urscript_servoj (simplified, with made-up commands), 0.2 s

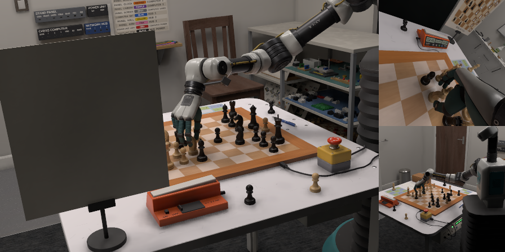R joints 25 50 69 55 -61 -16, 506 -590 66, -1 0 -100, 100 -4 -1, 40, tips 15 19 124, 23 74 125, 6 74 125, -10 40 63, -22 40 56. Torso joints 306. Base. Camera 1717 44 591, -83 -44 -33, -44 89 -7
servoj([0.4372, 0.8724, 1.1975, 0.9681, -1.0706, -0.2796])
rq_move(150)
set_thumb([0.015, 0.019, 0.124])
set_index([0.023, 0.074, 0.125])
set_middle([0.006, 0.074, 0.125])
set_ring([-0.010, 0.040, 0.063])
set_little([-0.022, 0.040, 0.056])
set_torso([0.306])
set_base([0.000, 0.000, 0.0000])

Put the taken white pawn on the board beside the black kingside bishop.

servoj([0.4325, 0.9210, 1.2738, 1.0024, -1.1168, -0.2386])
rq_move(138)
set_thumb([0.015, 0.017, 0.124])
set_index([0.024, 0.076, 0.125])
set_middle([0.006, 0.076, 0.125])
set_ring([-0.010, 0.040, 0.065])
set_little([-0.022, 0.040, 0.058])
set_base([0.000, 0.000, 0.0005])
